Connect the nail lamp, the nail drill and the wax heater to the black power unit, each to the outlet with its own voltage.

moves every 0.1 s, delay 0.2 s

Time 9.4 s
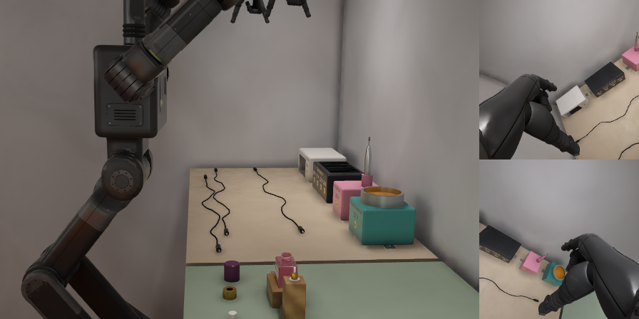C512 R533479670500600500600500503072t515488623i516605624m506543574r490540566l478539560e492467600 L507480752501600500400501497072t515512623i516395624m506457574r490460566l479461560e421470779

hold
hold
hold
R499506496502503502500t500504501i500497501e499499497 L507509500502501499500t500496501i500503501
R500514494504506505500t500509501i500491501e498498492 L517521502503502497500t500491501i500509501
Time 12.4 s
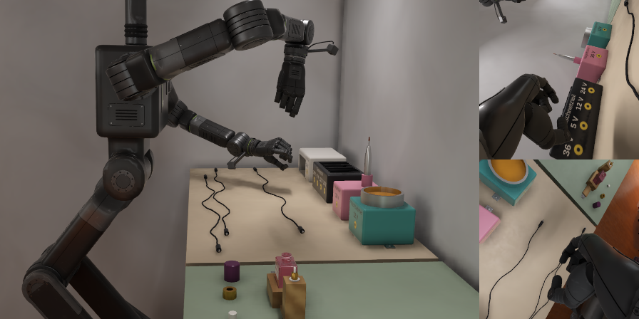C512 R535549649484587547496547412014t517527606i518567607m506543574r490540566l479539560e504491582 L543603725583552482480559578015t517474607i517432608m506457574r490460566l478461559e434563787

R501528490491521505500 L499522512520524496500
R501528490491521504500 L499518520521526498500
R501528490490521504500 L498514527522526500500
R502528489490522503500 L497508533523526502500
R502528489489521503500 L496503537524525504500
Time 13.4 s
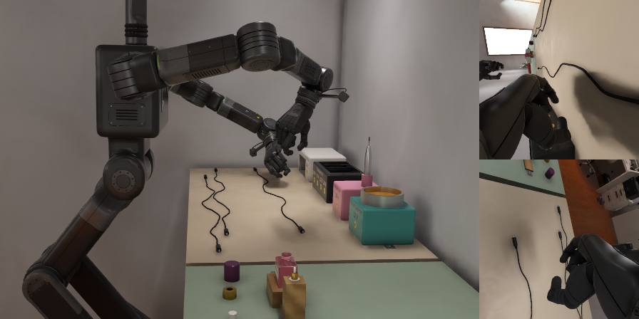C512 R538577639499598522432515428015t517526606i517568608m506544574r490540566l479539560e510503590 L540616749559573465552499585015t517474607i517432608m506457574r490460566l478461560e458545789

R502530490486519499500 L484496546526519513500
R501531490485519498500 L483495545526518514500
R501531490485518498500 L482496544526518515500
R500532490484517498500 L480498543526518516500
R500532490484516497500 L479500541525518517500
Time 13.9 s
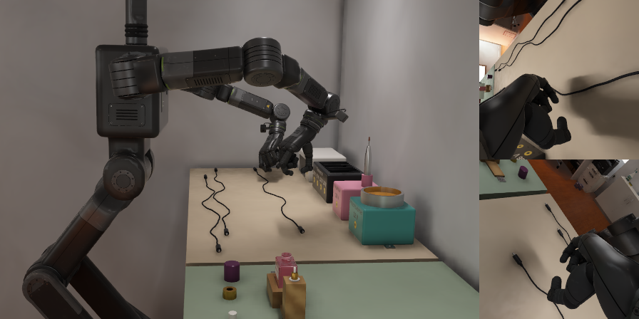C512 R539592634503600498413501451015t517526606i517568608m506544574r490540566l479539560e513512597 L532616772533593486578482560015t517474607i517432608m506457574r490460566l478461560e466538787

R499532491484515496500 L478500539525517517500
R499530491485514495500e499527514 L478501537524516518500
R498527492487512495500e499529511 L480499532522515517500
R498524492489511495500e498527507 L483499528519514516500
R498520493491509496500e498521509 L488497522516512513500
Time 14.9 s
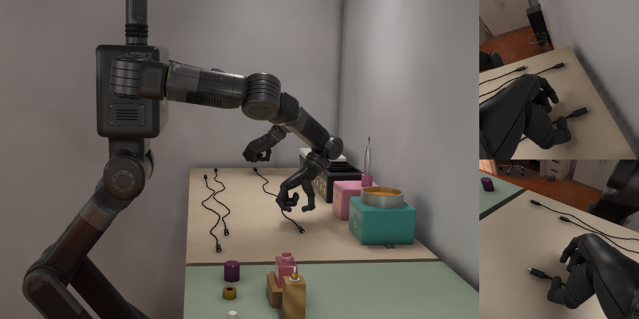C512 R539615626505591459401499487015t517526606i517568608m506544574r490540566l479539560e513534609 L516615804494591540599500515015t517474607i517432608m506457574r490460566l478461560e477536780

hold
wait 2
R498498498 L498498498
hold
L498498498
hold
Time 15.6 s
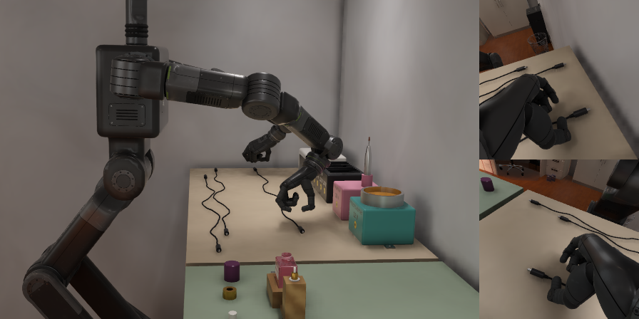C512 R539615626505591459401500486015t517526606i517568608m506544574r490540566l479539560e513534609 L516615804494591540599500514015t517474607i517432608m506457574r490460566l478461560e477536781

hold
R501506492 L499505507
R503513485e497515493 L498511515500501501500
R505519480 L497517520
R505520482 L498519518501501500500
R503520488501500499500 L498519513
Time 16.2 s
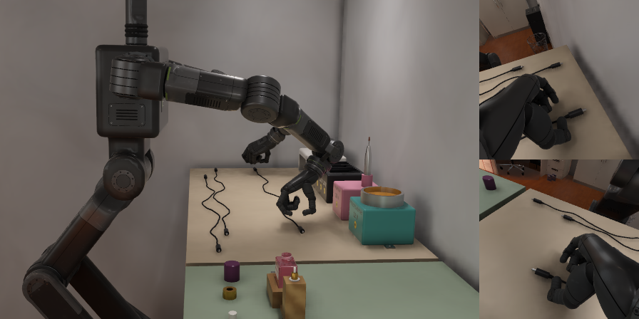C512 R540618623505591459401500486015t517526606i517568608m506544574r490540566l479539560e512535608 L515618808494592540599501514015t517474607i517432608m506457574r490460566l478461560e478538780

R500519494 L499518506
R499514498 L499514502
R499511499 L499511499
L499505499
R499505498
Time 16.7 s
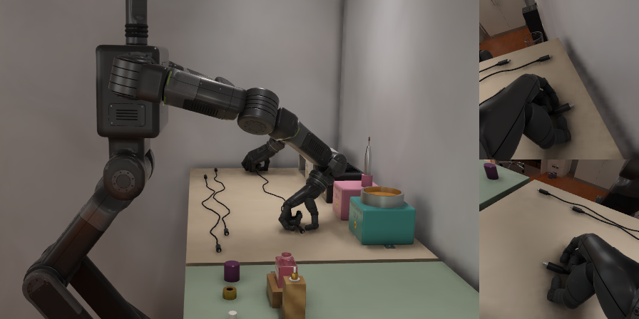C512 R541626619506592460401500487015t517526606i517568607m506544574r490540566l479539560e511543608 L515627812494591541599500514015t517474606i517432608m506457574r490460566l478461560e481544775

Li499499500
Ri500500501
hold
R499504499t500504501i500496501 Lt500496501i500504501
R499502498 L499501499
hold
Rt499503501i500496501 Lt499497500i500504500
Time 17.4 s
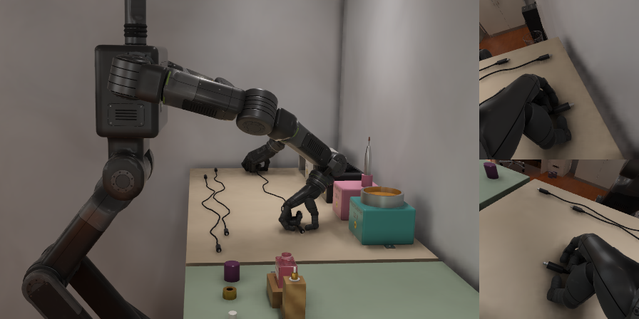C512 R541627619506592460401500487013t518527606i517567607m506544574r490540566l479539560e511544609 L515627812495591541599500514013t518473606i517433607m506457574r490460566l478461560e481545775

R499502499i500496500 L499501499i500505500
R499502499t499502500i500495500 Lt499498500
Rt500503500i501495500 Lt499497501i500504501
Ri500496500 Li500504501
Rt499503501i500496501 Lt499497500i500504500
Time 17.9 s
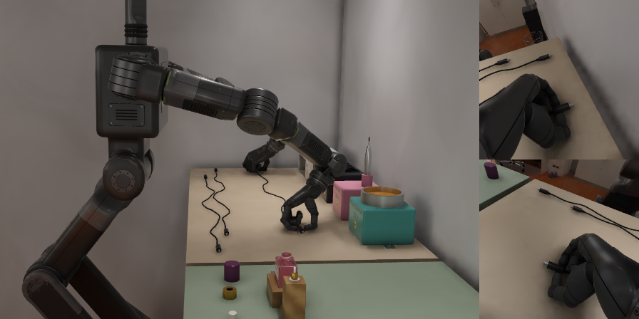C512 R542626619506592460401500487007t518531606i518561607m506544574r490540566l479539560e511543608 L515627812494591541599500514007t518469606i518439607m506457574r490460566l478461560e481545775

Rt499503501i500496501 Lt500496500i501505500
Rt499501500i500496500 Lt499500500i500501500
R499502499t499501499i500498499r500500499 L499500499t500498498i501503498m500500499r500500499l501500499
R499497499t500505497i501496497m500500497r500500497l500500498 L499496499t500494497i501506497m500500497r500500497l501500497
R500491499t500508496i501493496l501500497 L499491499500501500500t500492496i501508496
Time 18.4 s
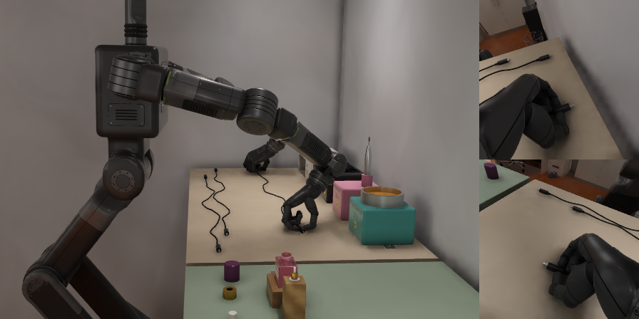C512 R541626619506592460401500487003t518533607i518557608m506544574r490540566l479539560e511543608 L515627812494591541599500514003t518467606i519442608m506457574r490460566l478461559e481545775

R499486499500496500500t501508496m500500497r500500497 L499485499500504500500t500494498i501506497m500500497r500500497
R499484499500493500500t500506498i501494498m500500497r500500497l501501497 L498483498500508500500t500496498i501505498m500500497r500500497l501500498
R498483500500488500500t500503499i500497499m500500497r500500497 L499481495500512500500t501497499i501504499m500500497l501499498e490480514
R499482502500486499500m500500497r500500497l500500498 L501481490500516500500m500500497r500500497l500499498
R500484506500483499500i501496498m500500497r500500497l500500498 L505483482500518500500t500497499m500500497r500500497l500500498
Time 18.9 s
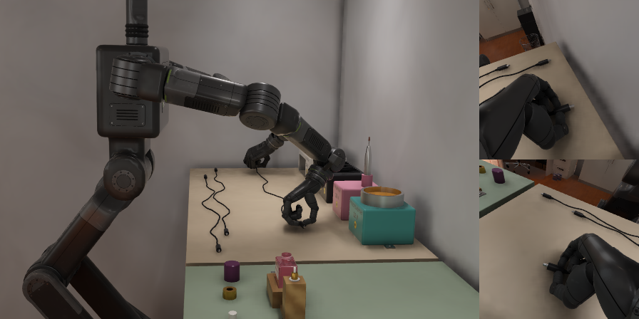C512 R542622619508592460402500481001t518534606i519557607m506544570r490540562l479540556e512540606 L515622812497591541600500507001t518466606i519443608m506457570r490460562l479461556e479541778

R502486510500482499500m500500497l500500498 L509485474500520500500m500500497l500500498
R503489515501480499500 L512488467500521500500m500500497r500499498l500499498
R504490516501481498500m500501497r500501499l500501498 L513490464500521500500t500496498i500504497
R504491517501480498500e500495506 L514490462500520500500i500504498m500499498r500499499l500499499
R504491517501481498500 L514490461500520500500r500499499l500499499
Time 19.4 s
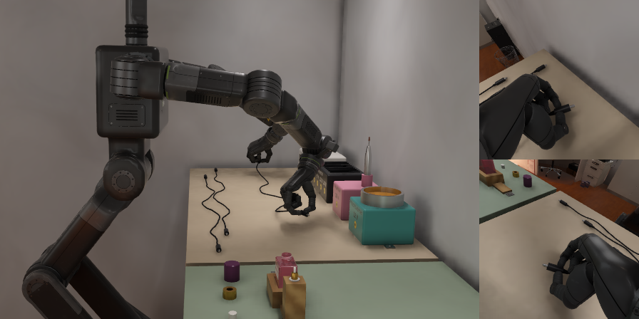C512 R543616624520592465412502453002t518534606i519557608m506544566r490540559l479540553e513532606 L519616802510591540597500476001t518466606i519443608m506456565r490460558l479459553e475533783

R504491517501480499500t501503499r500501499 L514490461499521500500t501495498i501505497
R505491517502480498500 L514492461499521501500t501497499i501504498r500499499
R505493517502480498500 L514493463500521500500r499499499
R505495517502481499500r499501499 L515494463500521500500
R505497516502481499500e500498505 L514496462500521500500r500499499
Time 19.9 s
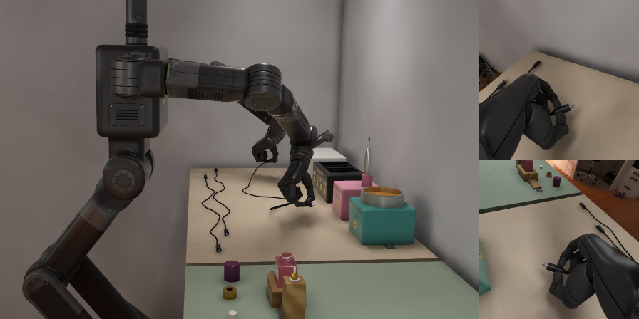C512 R546612633533591476431505428002t518534606i519557608m506545564r490541557l478541552e513528609 L527612784522592534583500445002t518466606i519443608m506455564r490459557l478458552e478530781

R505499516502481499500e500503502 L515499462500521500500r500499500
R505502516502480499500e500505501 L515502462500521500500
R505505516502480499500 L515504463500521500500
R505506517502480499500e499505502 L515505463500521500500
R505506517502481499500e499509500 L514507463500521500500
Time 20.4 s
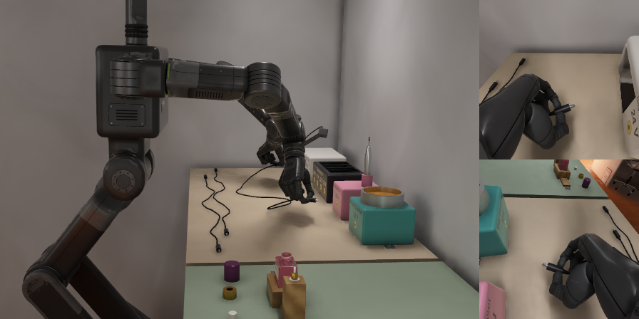C512 R549612641539591490457508410002t518534606i519557608m506545564r490542557l478541552e513527611 L535612766532592524560500420002t518466606i519443608m506455564r490457557l478458551e484530776

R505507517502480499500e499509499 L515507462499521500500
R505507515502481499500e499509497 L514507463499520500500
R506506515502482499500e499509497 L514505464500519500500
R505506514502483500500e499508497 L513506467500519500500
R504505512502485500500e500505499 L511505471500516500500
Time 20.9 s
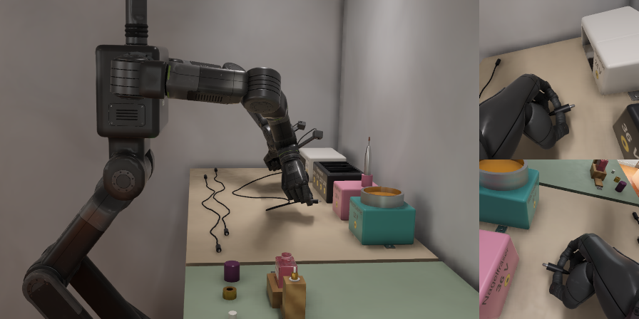C512 R552615650541591506488512401002t518534606i519557608m506545564r490542557l478541552e513530611 L543615749538592512530500404002t518466606i519443608m506455564r490457557l478458551e490531769

R504503509502488500500e500505498 L509503477500513500500
R502502505501493500500e499505496 L505501485500508500500
R500500502
hold
hold
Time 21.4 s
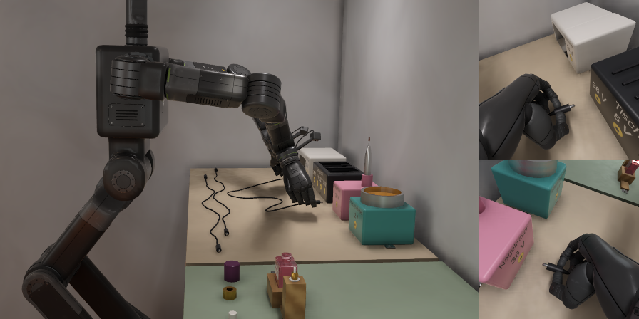C512 R554618655538591516507514401002t518534606i519557608m506545564r490542557l478541552e513533610 L547617737539592504508500400002t518466606i519443608m506455564r490457557l478458551e494532764

hold
hold
hold
L499498500
hold
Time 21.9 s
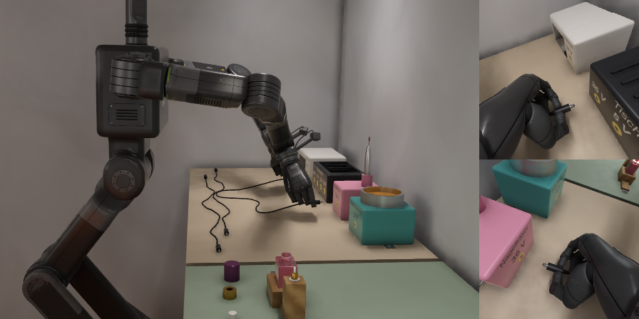C512 R554618656538591515507514401002t518534606i519557608m506545564r490542557l478541552e513534610 L547618737539592503508500400002t518466606i519443608m506455564r490457557l478458551e494532764

hold
hold
hold
R508502500500501500500 L508502499500499499500
R516505500500502500500 L517505500
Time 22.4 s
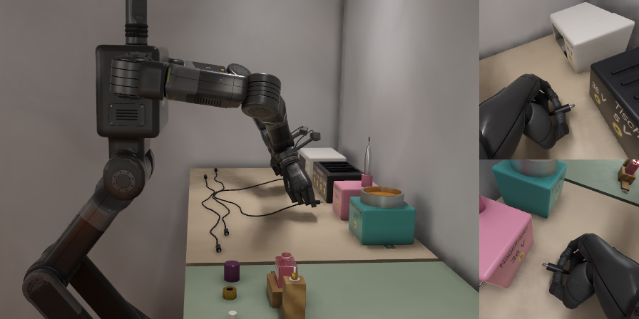C512 R554618656538591515507514401002t518534606i519557608m506545564r490542557l478541552e513534610 L547617738539592503508500400002t518466606i519443608m506455564r490457557l478458551e494532764

R521505501501503500500 L522505500
R520502501 L521502500500499500500
R515500501 L515499499
R510499500e499507504 L510498500
R506498499e499509501 L506498500
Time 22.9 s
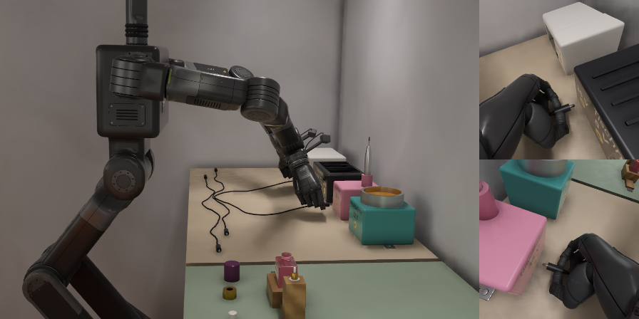C512 R562620656539591515504514401002t518534606i519557608m506545564r490542557l478541552e512536613 L555619738540592504510500400002t518466606i519443608m506455564r490457557l478458551e496534760

R505498499e499509501 L505498500
R505498499e499506502 L505498499
R504500499 L504499499
L503499499
Rt502504498r500501500 Lt501496498i501505497
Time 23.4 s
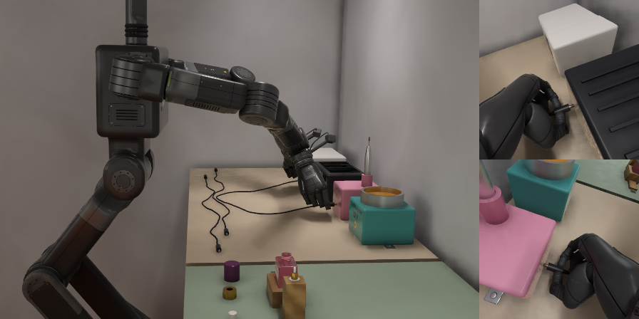C512 R565619657539591515504514401002t518534606i519557608m506545564r490542557l478541552e511539614 L559619738540592504510500401002t518466606i519443608m506455564r490457557l478458551e497534759

Rt502506498i500495498r500501499l500501500 Lt502495498i501506497r500500499
Rt502506497i501494497 Lt502494497i501506496m500499499
Rt502507497m500500499 Lt502493497i501507496
R503498500t502513493i502488493m500500501r500500501 L503498500t502487493i502513492m500500501r500500501
R506497500t503521487i504482487l501499501 L506498500t503479487i504519486
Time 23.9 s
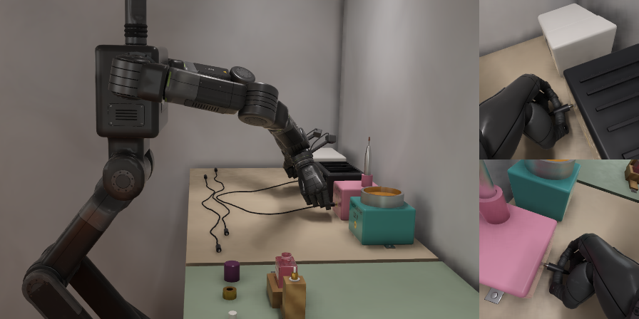C512 R565620657539591515504514401002t518534606i519557607m506545564r490543556l478542551e511539614 L559619738540592504510500401002t518466606i519443608m506455563r490458556l478458551e498534758

R509497501t504523485i503479484m500500501l501500500e499506505 L509497500t504477486i505521484m500501500
R510496503t505523485i500477481m500500499r500500499e498508504 L510497499t504476485i503523482m500500499r500499499
R510497501i504477483e498508503 L511497500i505523483
R510498500i505478484l500500499e499506504 L512498500
R509498500r500501499e499505503 L512498500t506477485
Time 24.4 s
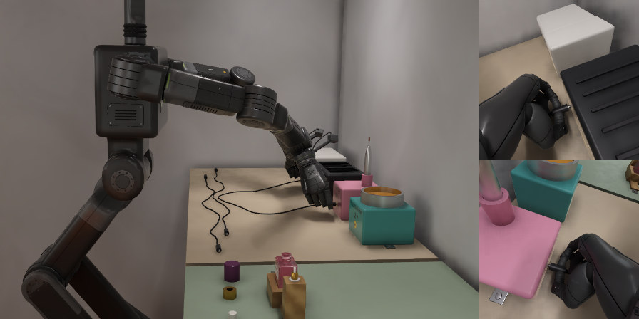C512 R567619657538591515504514401000t516536605i519557607m506545564r490543557l479542551e511541615 L560619738539592504510500401000t516465606i518443608m506455563r490457557l478458551e498534757

hold
R507498499
hold
hold
R504498499t506519489i504481487 L504499500t504480488i504520486l500500499
R500498499t506516492i504483490 L501499499t504483490i504517488
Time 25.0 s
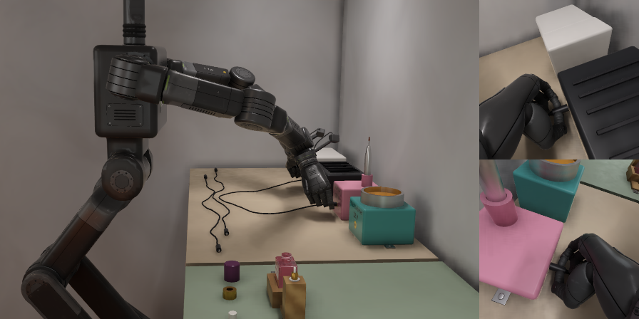C512 R568619657539591515504514401000t516536605i518557608m506545563r490543556l478542551e510543615 L561619738539592504510500401000t516465606i518443608m506455563r490457556l478458551e499535756

R498499499t506514493i503485491 L498499499t503485492i503515490
R497499499t506512494i503487492 L497499499t503487493i503514491
R497499499t505511495i503488493 L496499499t503488494i503513492
Ri502489494 Lt502489494i502512493
Rt504510495 Lt501491495i502510494
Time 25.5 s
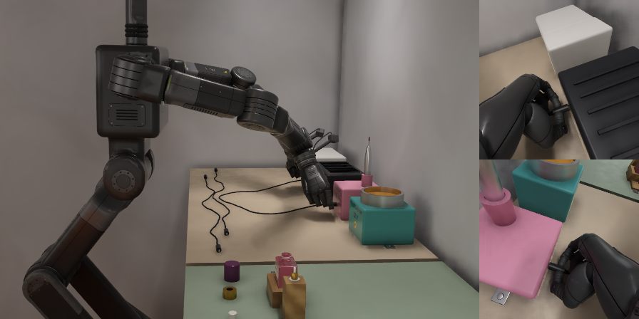C512 R567619657539591515504514401000t518536606i518557608m506545563r490543556l478542551e511543614 L561619738540592504510500401001t517465606i518443608m506455563r490457556l478458551e498534757

Rt503510496 Lt501492496i502508495
Rt503509496i502490494 Lt500496498i500505497m500500499
Lt500495498i501506497
Ri502490495 Li501505497
R497499499 Lt500494497i501506497
Lt500493496i501507496
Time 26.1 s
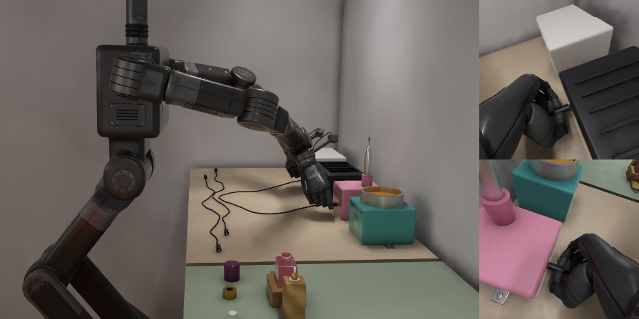C512 R567619657539591515504514401001t519535606i518557608m506545563r490543556l478542551e511543614 L561619738540592504510500401001t517466606i519444608m506455562r490457556l478458551e498534758

Lt500492496i501508496
Lt500491495i501509495
Lt501490495i502509495
hold
R498498499 L499499499
R500499499 L501498499
R501499499t501505498i501495497 Lt500495498i501505498
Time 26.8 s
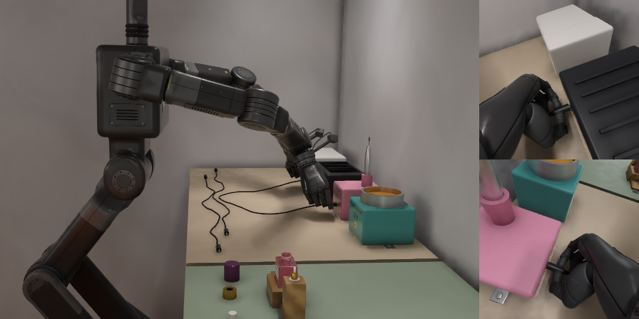C512 R567619657539591515504514401001t519535606i519557608m506545563r490543556l478542551e511543613 L561619738540592504510500401001t518465606i519444608m506455562r490457556l478458551e498534758

R500499499t500500499i500499500 Lt501500500i499500500
R499498499t500499500i500501500 L500498499t500501500i499499500
R499497499t501498500i500502500 L500497499t500502500i499498500
R498494499t501498500i500502499 L498494499t500503500i500498500
R496489499t501497501i500502499 L495489499t500503500i500497500
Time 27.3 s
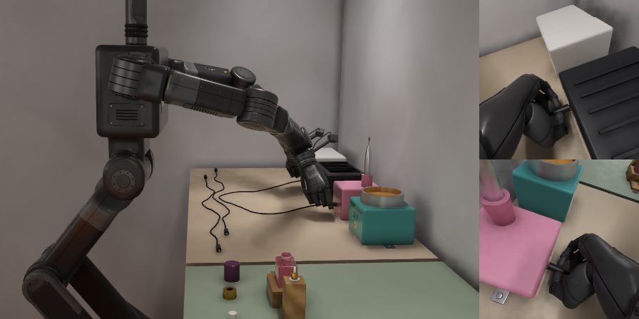C512 R567619657539591515504514401003t519534606i518558609m506545563r490543556l478542551e510543614 L561619738540592504510500401003t517466606i518442609m506455562r490457556l478458551e498534757

R490482496499503500500t499495500i499505500m500500501r500499501l500500501 L489482502500497500500t500505500i500494499m500500501r500501501l500500501e498487507
R482476490498508500500t499493500i499509500m500499505r500498503l500498504 L481475508500491500500t500507501i499491499m500501506r500502503l500502504
R475475484497514500500t498496500i499507500m500500506r500497505l500499503 L473474514501485500500t500504500r500503505l501503504
R470478481496518500500m500500506r500498506l501498505 L466478519501482500500t500502500i499496500m500500506r500502506l501501504
R466484481496520500500t499500500m500500506l501500503 L462485523500480500500m500500506r500500504l501500502
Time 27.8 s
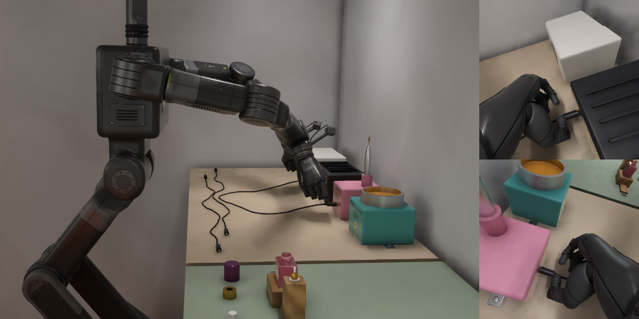C512 R563612655540591511498513401013t518527606i518566608m506544566r490542558l478541553e512539611 L556612740539592506517500401014t517474607i518434608m506456565r490458558l478459553e497530760

R464491483497521501500m500499505l500500503 L461491526500479500500m500500506r500500502l500500502
R463496484498522501500r500500502l500500502e500498494 L460496527500478500500r500500502l500500502
R463499485499521501500r500500502e502491498 L460499527500479500500r500500502
R463500484498521501500r500500502l500500502e502485497 L460500528500479500500r500500502l500500502
R463500484498521501500r500500502e502485497 L460500528501479500500r500500502
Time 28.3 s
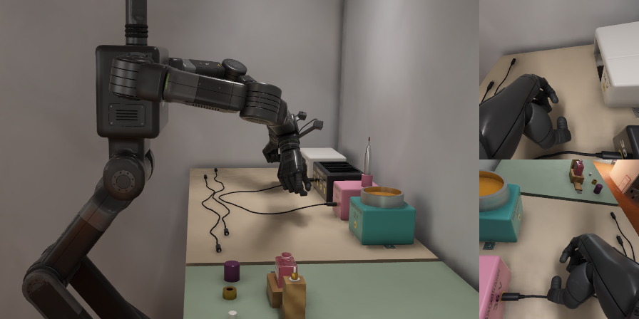C512 R547607646540591494466508406015t517526606i517568608m506543574r490540564l478540558e512538606 L538607752535592519548500412015t517474606i517432608m506456574r490460564l478460557e490527770

R462500484498522501500l501500501e502485497 L460499529501479500500
R463500484499522501500e501491492 L460499528500479500500l501500501
R463501483499522501500 L460499529500478501500
R463500483499522501500l500499500 L460499528500479501500
R463501484499521502500 L460500528501479500500
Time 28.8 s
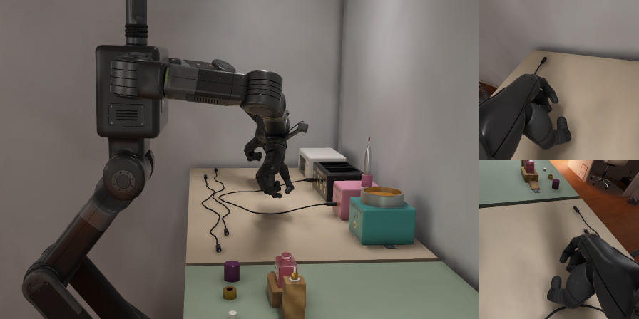C512 R530607639535591478437506423015t517526606i517568608m506543574r490540566l479540559e513531604 L519607766527591530575500434015t517474606i517432608m506456574r490460566l479461559e480528780

R464501484499521502500 L460501529500479500500
R464503484499521502500e497504481 L460502530500478500500
R464504484499521501500e498497483 L461504529500479500500
R464506484499521502500e497498481 L460506529501479500500
R464509484499521502500 L460509529501479500500
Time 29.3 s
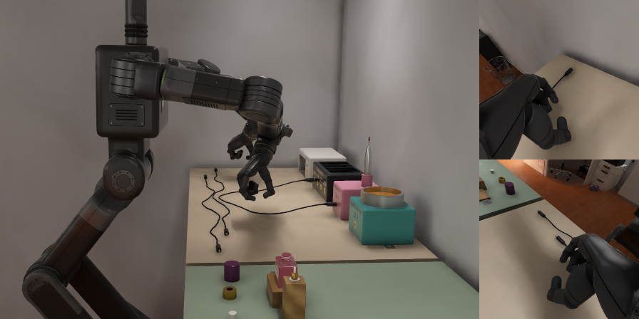C512 R513608631523591467414503449015t517526606i517568608m506543574r490540566l479539559e512534595 L500608781515592537593500463015t517474606i517432608m506456574r490460566l479460559e465528789

R466511484499521502500 L462510528500480500500
R467511484500520501500 L464510527500481500500
R470510485500517501500 L467509524500483500500
R475509488500514501500 L472508520500485500500
R482506491500510501500 L480506514500489500500
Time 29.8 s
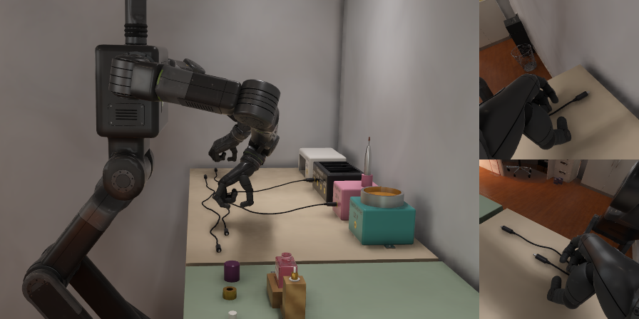C512 R496613623509591460402501480015t517526606i517568608m506543574r490540566l479539559e510536584 L482613794502591541600500495015t517474606i517432608m506456574r490460566l479460559e450528795

R491503495500506501500 L490502507
hold
hold
hold
hold
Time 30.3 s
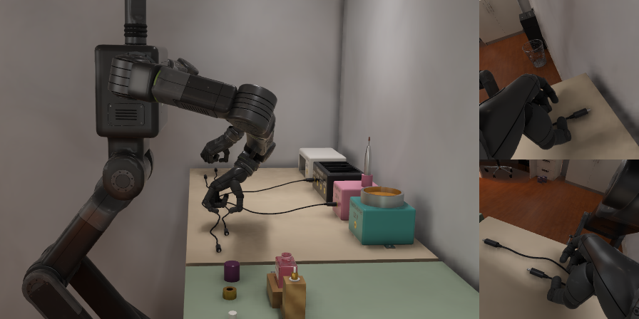C512 R490615620503591459400500492015t517526606i517568608m506543574r490540566l479539559e507539578 L475615799497591541600500508015t517474606i517432608m506456574r490460566l479460559e444528797

hold
R501500500
hold
R501500499
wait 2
R501505491 L500505507
R502511484 L500511515
